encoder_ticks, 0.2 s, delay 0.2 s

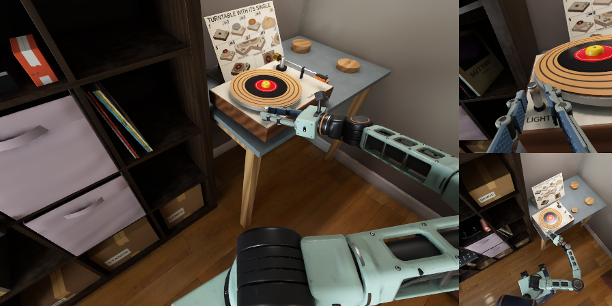R joints 120 79 75 111 6 32 -98, 455 -328 920, 90 35 -26, 36 -93 -1, 32. Torso joints 257. Base. Head -29 48. Camera -11 96 1391, 58 -33 -74, -49 -87 0
3413,2942,2906,3307,2111,2407,930,32,257,0,0,2048,1714,2594

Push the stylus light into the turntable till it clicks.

3409,2888,2916,3310,2121,2410,964,32,257,0,0,2048,1714,2594
